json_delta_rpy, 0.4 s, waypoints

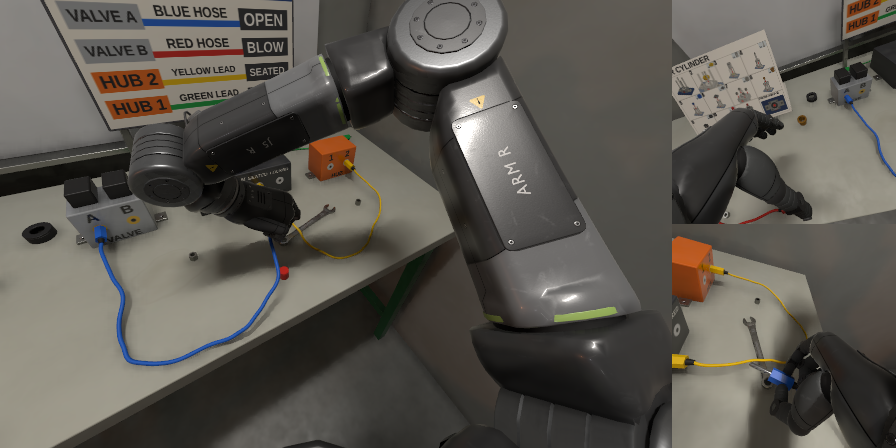R 497 -164 68, 28 -11 -95, -36 -93 0, 4, tips 18 33 106, 18 59 108, 6 45 62, -10 43 55, -22 42 51. L 413 302 239, 5 -31 -95, -99 -17 0, 96, tips 15 12 123, 21 -106 124, 4 -106 125, -13 -107 122, -28 -104 102. Base. Head -33 36. Camera 159 -46 431, 56 -44 -70, -54 -84 10

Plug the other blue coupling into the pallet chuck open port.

{"right": {"position": {"x": 47.7, "y": 56.5, "z": -12.6}, "rotation": {"roll": 0.1, "pitch": -0.5, "yaw": 17.5}, "grip": 0.00, "thumb": {"thumb_x": 0.9, "thumb_y": 12.6, "thumb_z": -7.6}, "index": {"index_x": 2.2, "index_y": -12.6, "index_z": -7.1}, "middle": {"middle_x": 0.0, "middle_y": -0.3, "middle_z": 0.5}, "ring": {"ring_x": -0.1, "ring_y": -0.3, "ring_z": -0.1}, "little": {"little_x": 0.4, "little_y": 0.0, "little_z": 0.0}}, "left": {"position": {"x": 0.0, "y": -0.3, "z": 0.3}}, "head": {"pan": 0.2, "tilt": 0.0}}
